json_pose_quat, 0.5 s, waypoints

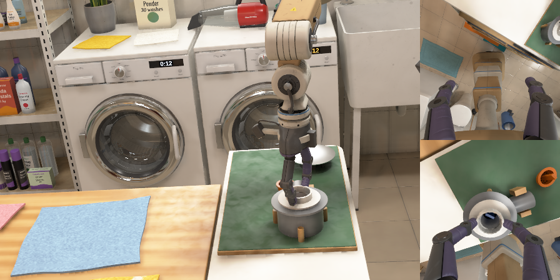R 398 -332 95, 0 0 -100, -81 -59 0, 45, tips 0 -31 146, 0 30 146. L 283 -29 292, 0 0 -100, 0 -100 0, 126, tips 0 75 146, 0 -74 147. Base. Camera 934 606 711, -33 -85 -41, -91 40 -11
{"right": {"position": [0.398, -0.332, 0.095], "rotation": [0.001, 0.892, -0.453, -0.001], "gripper": 0.045, "thumb": [0.000, -0.031, 0.146], "index": [0.000, 0.030, 0.146]}, "left": {"position": [0.283, -0.029, 0.292], "rotation": [0.001, -1.000, 0.000, 0.001], "gripper": 0.126, "thumb": [0.000, 0.075, 0.146], "index": [0.000, -0.074, 0.147]}, "base": [0.000, 0.000, 0.000]}

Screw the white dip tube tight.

{"right": {"position": [0.398, -0.331, 0.094], "rotation": [0.001, 0.542, -0.840, 0.001], "gripper": 0.030, "thumb": [0.000, -0.007, 0.139], "index": [0.000, -0.003, 0.135]}}
